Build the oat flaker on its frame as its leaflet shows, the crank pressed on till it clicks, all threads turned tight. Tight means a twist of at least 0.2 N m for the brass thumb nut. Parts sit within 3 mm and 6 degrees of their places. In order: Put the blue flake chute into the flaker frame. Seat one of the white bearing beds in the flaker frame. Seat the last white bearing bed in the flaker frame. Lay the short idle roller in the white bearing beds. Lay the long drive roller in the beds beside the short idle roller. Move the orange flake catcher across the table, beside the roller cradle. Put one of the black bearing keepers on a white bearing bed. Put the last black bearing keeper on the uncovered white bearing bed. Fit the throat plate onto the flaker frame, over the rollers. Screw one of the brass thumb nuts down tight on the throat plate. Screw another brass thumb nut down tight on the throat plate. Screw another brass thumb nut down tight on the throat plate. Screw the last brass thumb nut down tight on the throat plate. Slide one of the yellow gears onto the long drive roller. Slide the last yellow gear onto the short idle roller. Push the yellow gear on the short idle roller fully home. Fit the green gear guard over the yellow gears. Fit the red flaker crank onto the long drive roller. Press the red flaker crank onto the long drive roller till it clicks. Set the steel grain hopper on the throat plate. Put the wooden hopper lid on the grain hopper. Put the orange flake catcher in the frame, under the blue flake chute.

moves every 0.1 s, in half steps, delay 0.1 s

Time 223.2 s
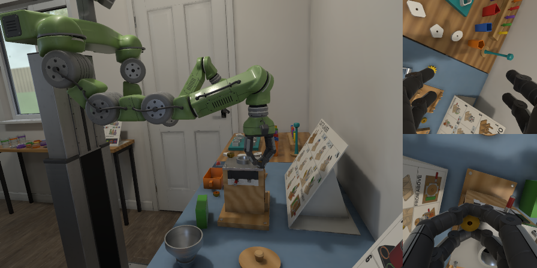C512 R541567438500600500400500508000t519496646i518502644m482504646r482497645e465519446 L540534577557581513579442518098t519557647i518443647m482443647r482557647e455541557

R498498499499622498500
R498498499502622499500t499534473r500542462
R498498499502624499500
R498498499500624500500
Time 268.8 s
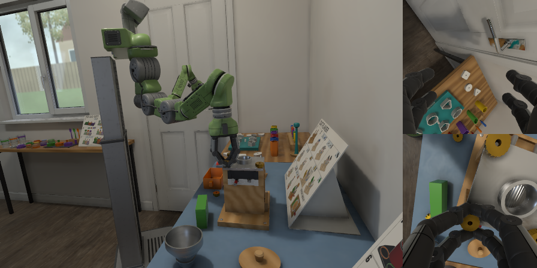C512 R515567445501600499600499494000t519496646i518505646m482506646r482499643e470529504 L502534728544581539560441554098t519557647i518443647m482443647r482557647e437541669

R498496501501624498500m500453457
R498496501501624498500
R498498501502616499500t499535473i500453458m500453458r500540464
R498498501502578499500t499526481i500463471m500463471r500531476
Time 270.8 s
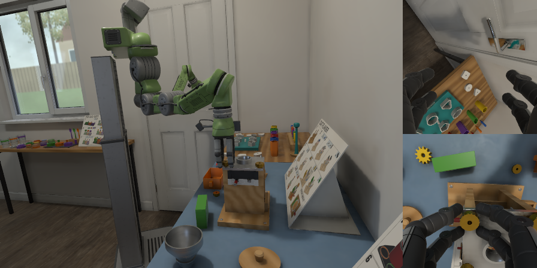C512 R515567445501600500509500600017t518484647i518516647m482516646r482484647e468521506 L502534728544581539560441554098t519557647i518443647m482443647r482557647e437541669

R498498501498376499500
R498498501498376501500
R499496502498374501500t500503500i500497500m500498500r500503500
R499496502498374501500t500506500i500495500m500495500r500505500e501496502
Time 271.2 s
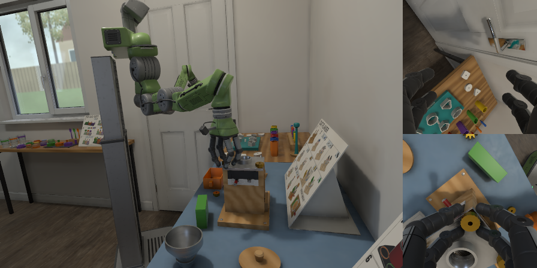C512 R515568445501600500428501570017t518484647i518516647m482516646r482484647e468516506 L502534728544581539560441554098t519557647i518443647m482443647r482557647e437541669

R498498501498376501500i500495500
R496500501498376501500t500506500i500495500m500495500r500505500e500504500
R496496501498384499500t500505500i500495500m500495500r500505500
R497498503499426498500t500505500i500495500m500495500r500505500
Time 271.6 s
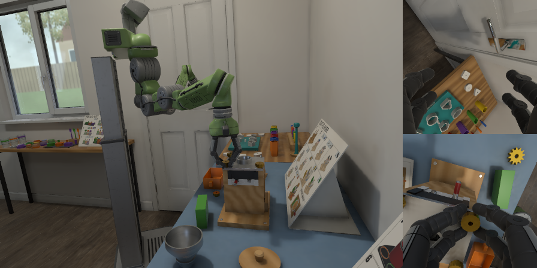C512 R515567445501600500401501487005t518490647i518511647m482511646r482489647e468515506 L502534728544581539560441554098t519557647i518443647m482443647r482557647e437541670

R498496501500470500500t500504500i500495500m500495500r500505500
Rt500501499i500498499m500499499r500502499
Rt500516492i500478488m500478489r500522488
Rt500527483i500464475m500464476r500536475
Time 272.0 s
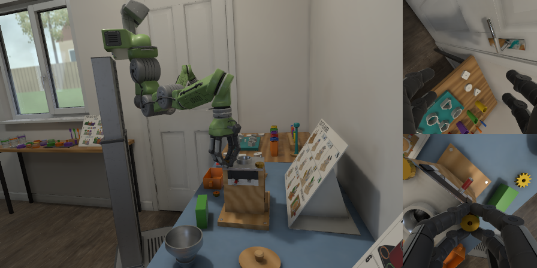C512 R515567445501600500411501455000t518493647i518507647m482508647r482493647e468514506 L502534728544581539560441554098t519557647i518443647m482443647r482557647e437542670

R498498501499502498500t500528482i500462473m500463474r500537473
R498498501499512498500i500465475r500534476
R498498501500552500500t500527482i500463472m500464473r500535473
R498498501502596499500t500529478i500460467m500460467r500539468
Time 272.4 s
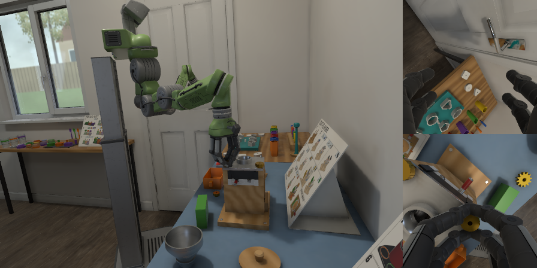C512 R515568445502600500409502458000t519498645i518503645m482504645r482498644e467515506 L502534728544581539560441554098t519557647i518443647m482443647r482557647e437542670

R498498501502620499500t499532476i500458464m500458463r500541465
R498498501502624499500t499534474i500455460m500455459r500543461
R498498501502622499500t499534473
R498496501502622499500
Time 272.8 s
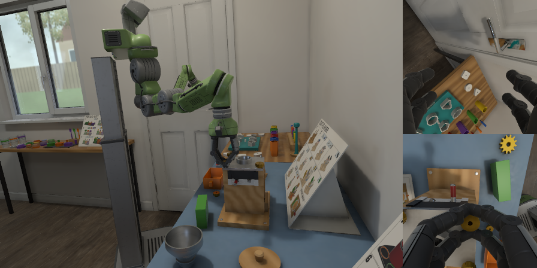C512 R515568445502600500405502532000t519497645i518503644m482504645r482498644e468519506 L502534728544581539560441554098t519557647i518443647m482443647r482557647e437542670

R498496501502624499500
R498498501502624499500
R499498502502624499500
R499498502502624499500m500454458
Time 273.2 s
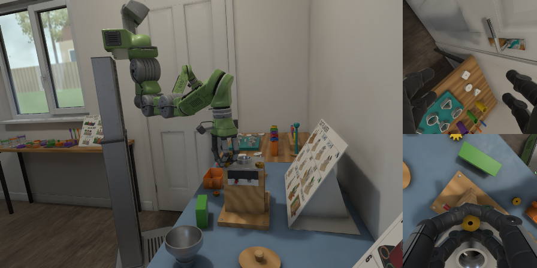C512 R515568445502600499465501594000t519497646i518503644m482505646r482498644e469524505 L502534728544581539560441554098t519557647i518443647m482443647r482557647e437542670

R499498502502624499500
R498496501502622499500i500458461
R498496501504622499500e501504496
R498496501504622499500
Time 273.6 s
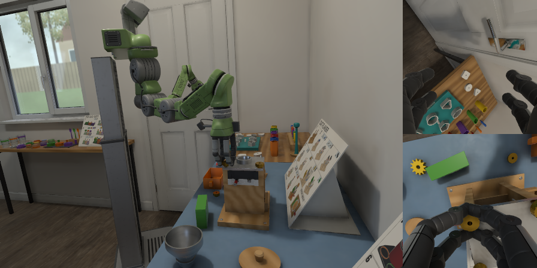C512 R515568445502600499551500586000t519496646i518502644m482505646r482499644e469529504 L502534728544581539560441554098t519557647i518443647m482443647r482557647e437542670

R498496501502622499500e504498499
R498498501502624499500e501494502 Le499502498
R499498502502624499500m500454457
R498496501502624499500
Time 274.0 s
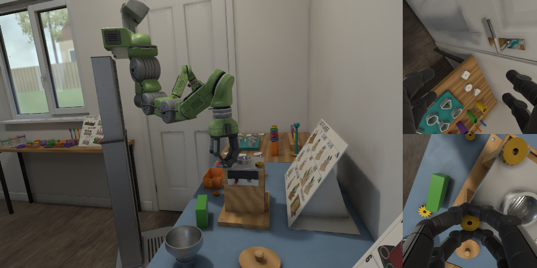C512 R515568445502600500599499516000t519495646i518502644m482506647r482499643e469528504 L502534728544581539560441554098t519557647i518443647m482443647r482557647e437541670

R498496501502624499500r500541463
R498496501502624499500i500458462
R499496502502624499500
R499496502502614499500i500458463r500541464
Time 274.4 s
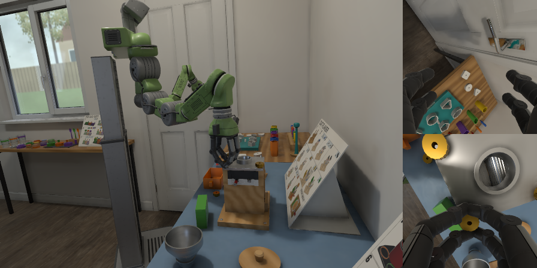C512 R515568445501600500574499433000t519494647i518502644m482507647r482499643e470532503 L502534728544581539560441554098t519557647i518443647m482443647r482557647e437541670

R499498502500576500500t499528481i500468475m500462470r500531476
R498498501499526498500t499508494i500492494m500486490r500507495
R499498502499460498500t499492499i500512502m500506499r500487503
R499498502498406501500t499490501i500515504m500508500r500485504
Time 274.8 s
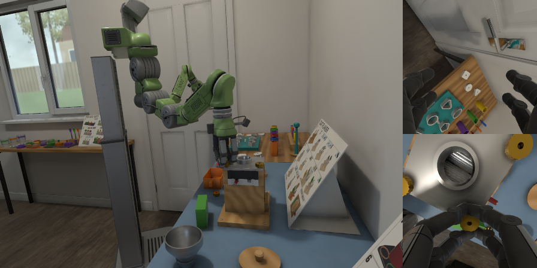C512 R515568445502600500528499404000t519494646i518501643m482508647r482499643e471534502 L502534728544581539560441554098t519557647i518443647m482443647r482557647e437541670

R499496502498380501500t500489502i500515504
R497498503498376501500t500494501i500509502r500490502
R496498501498376501500t500498500i500503500m500502500r500496500
R496498501498376501500r500499500
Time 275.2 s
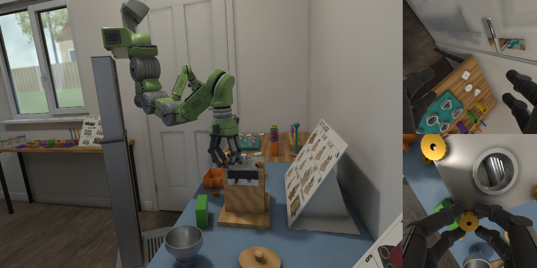C512 R515567445502600500587498450016t519484647i518516646m482515647r482485647e470531503 L502534728544581539560441554098t519557647i518443647m482443647r482557647e437541670

R498498501498376501500
R498498501498376501500
R496498501498376501500
R496498501498376501500
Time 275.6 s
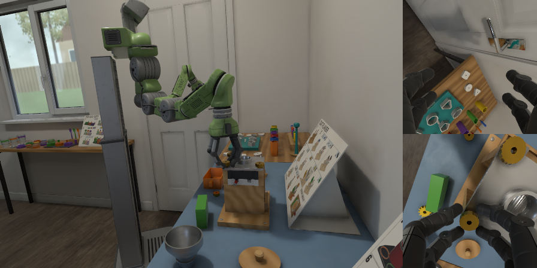C512 R515568445501600500593499536017t518483646i518516646m482516647r482484647e469527504 L502534728544581539560441554098t519557647i518443647m482443647r482557647e437541670

R497498503498376499500
R499498502498376499500
R498498501498376501500
R498498501496376501500
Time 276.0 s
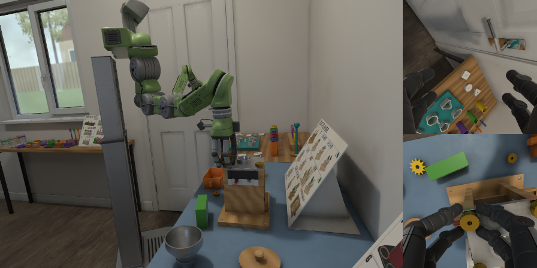C512 R515568445502600500530499595017t518483646i518516646m482516647r482484647e468524505 L502534728544581539560441554098t519557647i518443647m482443647r482557647e437541670

R498498501498376501500
R497498503498376501500
R497496503498376499500
R497498503498376499500t500503500i500498500m500497500r500503500
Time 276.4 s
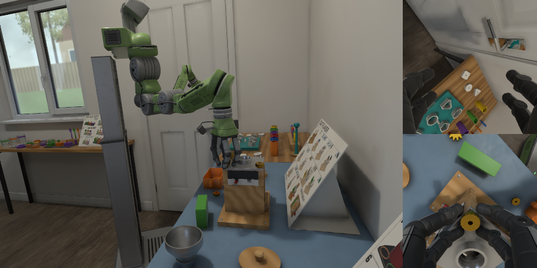C512 R515568445501600500445501584017t518483646i518516646m482516647r482484647e468519506 L502534728544581539560441554098t519557647i518443647m482443647r482557647e437541670

R498496501498376501500t500505500i500496500m500495500r500505500
R498496501498376501500r500505500e500492500
R498498501498376499500t500505500i500496500m500495500r500505500
R496500501498384499500t500505500i500496500m500495500r500505500e500504500
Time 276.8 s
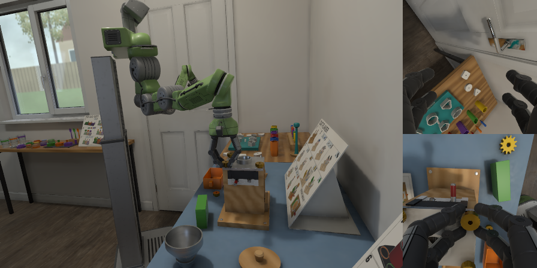C512 R515567445501600500400501509010t519488646i518513646m482512647r482488647e468516506 L502534728544581539560441554098t519557647i518443647m482443647r482557647e437541670

R498496501498424501500t500505500i500496500m500495500r500505500
Rt500505500i500496500m500495500r500505500
Rt500504500i500496500m500496500r500505500
R496500501500500500500i500496500
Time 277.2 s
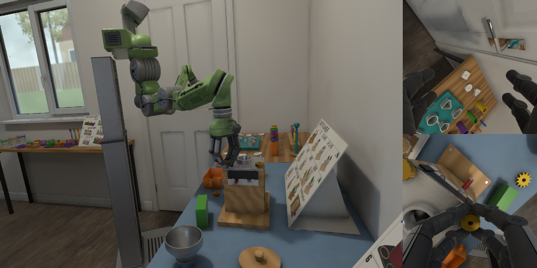C512 R515567445501600500411501455000t519493647i518509646m482508647r482492647e468516506 L502534728544581539560441554098t519557647i518443647m482443647r482557647e437542670

Rt500501500i500499500r500503499
Rt500516492i500479489m500476487r500523487
Rt500525484i500466477m500464475r500536475
R498498501t500526483i500464475m500462473r500538473
Rt500526482i500464474m500464473r500535473
